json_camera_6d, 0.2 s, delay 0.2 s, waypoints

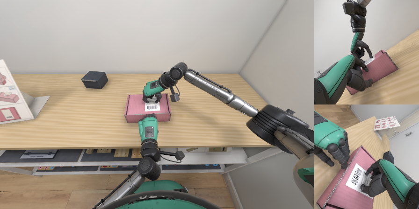R -27 -16 547, -1 49 87, -100 0 -1, 19, tips 14 23 124, 15 70 125, 7 44 73, -10 41 65, -22 39 59. L -23 81 510, -5 -5 100, 5 100 6, 15, tips 15 -25 124, 15 -67 126, 6 -43 74, -10 -41 66, -22 -39 59. Base. Head -4 43. Camera 485, 1 -67 -74
{"right": {"position": [-0.027, -0.016, 0.547], "rotation": [0.004, 0.872, -0.489, -1.000, -0.003, -0.015], "gripper": 0.019, "thumb": [0.014, 0.023, 0.124], "index": [0.015, 0.070, 0.125], "middle": [0.007, 0.044, 0.073], "ring": [-0.010, 0.041, 0.065], "little": [-0.022, 0.039, 0.059]}, "left": {"position": [-0.023, 0.081, 0.510], "rotation": [0.997, -0.057, 0.048, 0.055, 0.997, 0.058], "gripper": 0.015, "thumb": [0.015, -0.025, 0.124], "index": [0.015, -0.067, 0.126], "middle": [0.006, -0.043, 0.074], "ring": [-0.010, -0.041, 0.066], "little": [-0.022, -0.039, 0.059]}, "base": [0.000, 0.000, 0.000], "head": [-0.076, 0.753]}

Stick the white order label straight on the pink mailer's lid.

{"right": {"position": [-0.025, 0.001, 0.538], "rotation": [-0.002, 0.867, -0.498, -1.000, -0.006, -0.006], "gripper": 0.019, "thumb": [0.015, 0.023, 0.124], "index": [0.015, 0.070, 0.125], "middle": [0.007, 0.043, 0.073], "ring": [-0.010, 0.041, 0.064], "little": [-0.021, 0.039, 0.059]}, "left": {"position": [-0.023, 0.081, 0.511], "rotation": [0.997, -0.057, 0.047, 0.055, 0.997, 0.060], "gripper": 0.016, "thumb": [0.015, -0.025, 0.124], "index": [0.014, -0.069, 0.126], "middle": [0.006, -0.043, 0.074], "ring": [-0.010, -0.041, 0.066], "little": [-0.021, -0.039, 0.059]}, "base": [0.000, 0.000, 0.000], "head": [-0.075, 0.753]}
